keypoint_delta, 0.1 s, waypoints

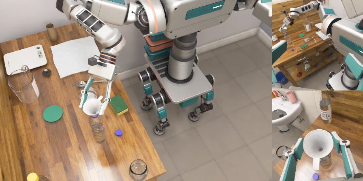R -173 881 562, -31 59 -74, -92 1 39, 70. L 500 678 899, -95 31 8, 19 32 93, 144. Camera 2018, -1 81 59, 100 1 0

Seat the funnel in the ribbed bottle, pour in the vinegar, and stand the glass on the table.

R500500500495501501504501498 L500500500
